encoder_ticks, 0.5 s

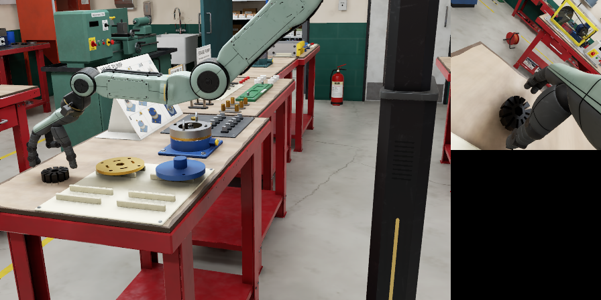R joints -12 40 55 -5 -58 8, 822 166 47, 0 0 -100, 100 9 0, 105, tips 20 -6 149, 31 118 150, 8 118 150, -13 48 80. Torso joints 709. Base. Camera -105 1245 490, 33 -89 -30, -94 -34 -2
1907,2507,2671,1988,1386,2145,105,20,-6,149,31,118,150,8,118,150,-13,48,80,709,0,0,2048

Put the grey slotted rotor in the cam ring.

1896,2509,2655,1938,1391,2231,96,20,-2,149,31,114,150,8,113,150,-13,48,81,709,0,0,2048
